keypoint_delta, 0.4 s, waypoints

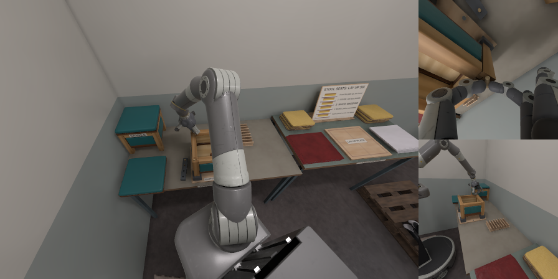R -118 729 720, 14 96 25, -73 -7 68, 4, tips 0 -17 158, 30 107 171, 0 11 160, -30 94 176. Base. Head -32 49. Camera 969, 0 75 66, 100 0 0

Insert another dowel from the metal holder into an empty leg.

R499484500512501489488499512t500494499i500510493m500510500r500520489 B500500500 E501500
